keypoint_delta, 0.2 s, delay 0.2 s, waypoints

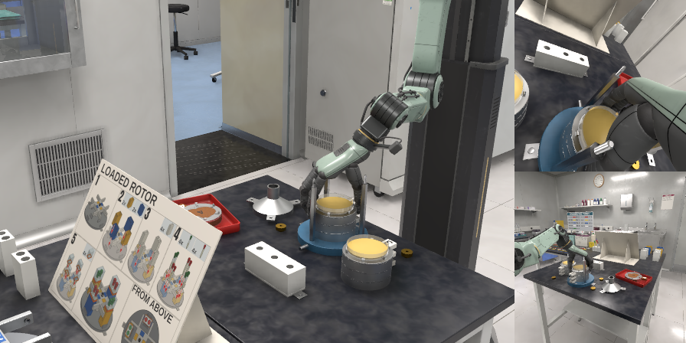R 187 663 1380, 1 100 -3, -99 0 -11, 100, tips 20 -1 149, 27 117 150, 5 118 150, -16 113 146. Base. Camera 749, 0 38 92, 100 0 0

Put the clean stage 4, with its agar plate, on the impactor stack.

R500500500505501501496501500t500499500i500502500m500502500r500502500 B500500500
